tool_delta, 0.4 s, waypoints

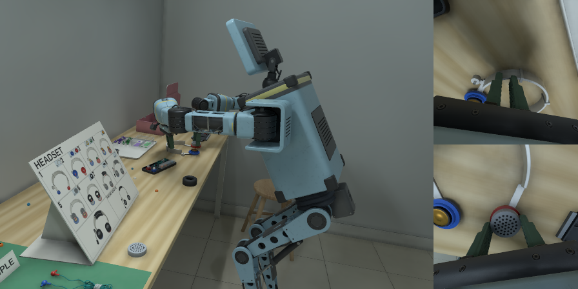R -55 553 1758, -1 100 0, -31 0 95, 50. L -178 547 1635, 20 97 14, -55 -1 84, 14. Base. Camera 586, 3 30 95, 99 -10 0

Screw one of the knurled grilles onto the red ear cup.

R500501505501500500490 L500500505501500500499 B500500500
